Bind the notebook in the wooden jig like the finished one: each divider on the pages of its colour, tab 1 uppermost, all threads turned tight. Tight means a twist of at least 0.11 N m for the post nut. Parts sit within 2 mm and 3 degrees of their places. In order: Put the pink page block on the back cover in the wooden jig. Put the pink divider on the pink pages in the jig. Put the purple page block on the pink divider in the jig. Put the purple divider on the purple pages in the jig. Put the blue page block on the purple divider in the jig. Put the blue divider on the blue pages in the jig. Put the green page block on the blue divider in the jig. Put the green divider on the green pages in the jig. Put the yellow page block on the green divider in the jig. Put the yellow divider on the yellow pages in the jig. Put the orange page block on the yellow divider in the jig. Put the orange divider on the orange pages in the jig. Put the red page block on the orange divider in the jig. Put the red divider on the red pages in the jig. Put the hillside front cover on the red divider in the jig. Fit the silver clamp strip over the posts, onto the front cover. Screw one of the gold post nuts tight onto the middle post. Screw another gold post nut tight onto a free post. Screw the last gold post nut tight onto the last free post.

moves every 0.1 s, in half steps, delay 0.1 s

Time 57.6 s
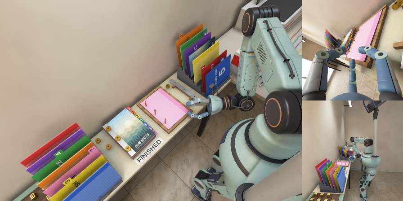C554 R539685368400509498509599509036t500474647i522512647m477513647e599600407

R507500504
R501500502
hold
hold
R500492500501498498500t500506500i496498500m505498500
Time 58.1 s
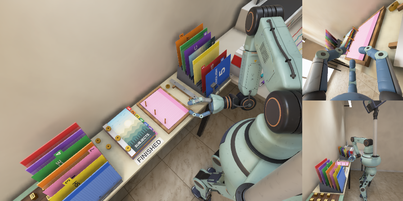C554 R541684369400509497509599509037t500474647i522513647m477513647e602599407

R497482497502498499500
R486466492506496500500t500506500i496497500m505497500
R471452486510492501500t500504500i496497500m505497500
R452440477518484501500t500505498i495497498m506497497
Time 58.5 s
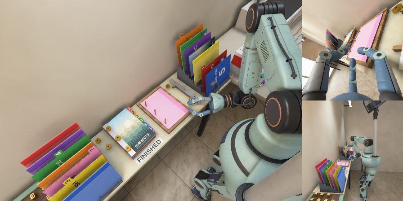C554 R539681368401510496510599512027t500479647i519511647m481511647e600595406

R436434467525480500500t500513494i485491492m516491491
R422438459531476500500t500501500i499500500m501500500
R413444454535472499500t500496502m496502503
R409450453535472499500i506504504
